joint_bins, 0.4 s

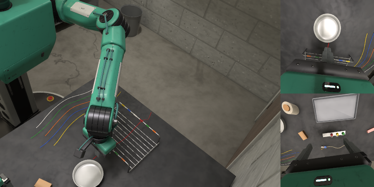R joints 100 70 -85 100 -84 103 -149, 548 -451 143, 0 0 -100, 0 -100 0, 110. L joints 110 -8 -115 59 121 -79 -38, 650 -127 90, 0 1 -100, -99 13 1, 0. Torso joints 481. Camera 919 -442 908, -29 59 -76, 81 57 13

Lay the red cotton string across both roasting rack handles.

128 128 128 128 128 128 128 255 118 125 122 127 124 138 130 0 128
